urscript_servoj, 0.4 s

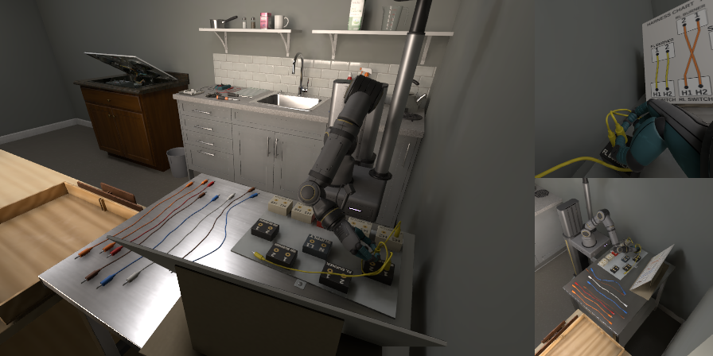R joints -32 34 -32 117 110 69 -68, 474 213 162, -23 85 -47, 97 26 0, 2, tips 14 28 91, 16 48 93, 6 38 53. Torso joints 547. Base. Camera 1004 188 621, -78 -40 -49, -47 88 1
servoj([-0.5513, 0.5875, -0.5517, 2.0466, 1.9182, 1.2064, -1.1832])
rq_move(249)
set_thumb([0.014, 0.028, 0.091])
set_index([0.016, 0.048, 0.093])
set_middle([0.006, 0.038, 0.053])
set_torso([0.547])
set_base([0.000, 0.000, 0.0000])

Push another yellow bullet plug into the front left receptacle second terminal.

servoj([-0.5478, 0.5902, -0.5526, 2.0445, 1.9163, 1.2098, -1.1831])
rq_move(255)
set_thumb([0.015, 0.037, 0.087])
set_index([0.017, 0.038, 0.087])
